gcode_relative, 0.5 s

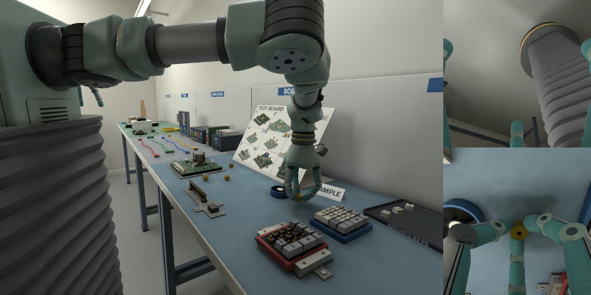R 164 -685 30, 0 -1 -100, -100 0 0, 15, tips 0 -14 146, 15 8 146, -14 8 146. L 444 90 283, 0 0 -100, 0 -100 0, 142, tips 0 82 147, 71 -41 147, -71 -41 147. Base. Camera -410 -476 300, 97 2 -22, 1 -100 -1

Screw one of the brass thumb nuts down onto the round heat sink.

T1 G91 G1 X60.3 Y49.4 Z56.2 A0.2 B0.0 C34.6 S0.4
T1 M100 (thumb) 0.0 0.9 -0.6
T1 M100 (index) -1.8 -0.6 -1.4
T1 M100 (middle) 1.3 -0.8 -1.1
